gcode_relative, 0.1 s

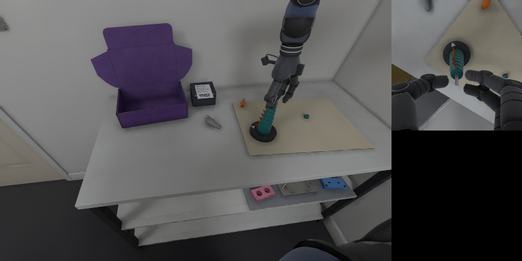R 592 -424 180, -10 -7 -99, 52 -86 1, 29, tips 0 -27 159, 15 24 160, -15 25 160. Base. Camera 134 -23 595, 67 -14 -73, -21 -98 0

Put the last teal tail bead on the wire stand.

G91 G1 X-5.7 Y-12.2 Z4.3 A-0.6 B-1.8 C-0.9 S30.2
